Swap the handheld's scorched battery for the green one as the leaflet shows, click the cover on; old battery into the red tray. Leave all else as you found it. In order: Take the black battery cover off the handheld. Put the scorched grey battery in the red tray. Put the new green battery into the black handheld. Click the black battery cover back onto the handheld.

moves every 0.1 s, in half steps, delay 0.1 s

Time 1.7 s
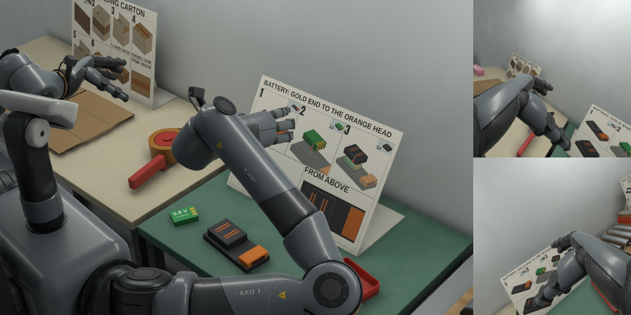C534 R501690561500545590600496502096t517487622i529606624m506607625r482607621e527703454 L424697620582552524520514403096t517513622i529394624m506393625r482393621e324737579

R500484500e500478496 L500486500e497482490
Le499494494
hold
hold
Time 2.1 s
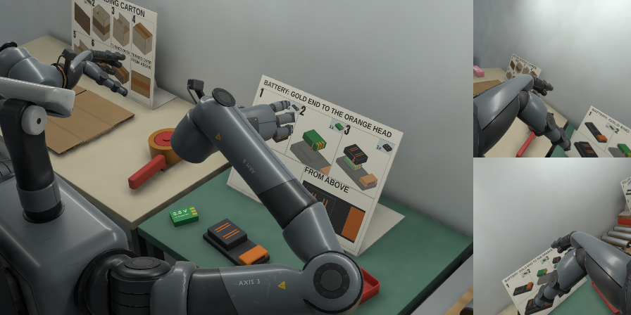C534 R501688561500545590600496502096t517487622i529606624m506607625r482607621e527700453 L424696620582552524520514403096t517513622i529394624m506393625r482393621e323734578

hold
Lr500502501
Lr502525501
Lr505554485
Lr504559459
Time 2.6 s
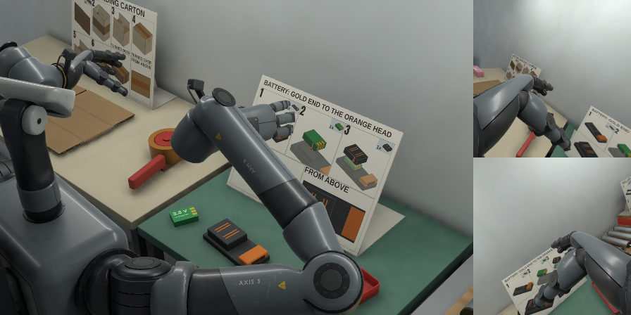C534 R501688561500545590600496502096t517487622i529606624m506607625r482607621e527700453 L424696620582552524520514403096t517513622i529394623m506393625r483400622e323734578

Lr502539447
hold
Lr500502484
Lr500500495
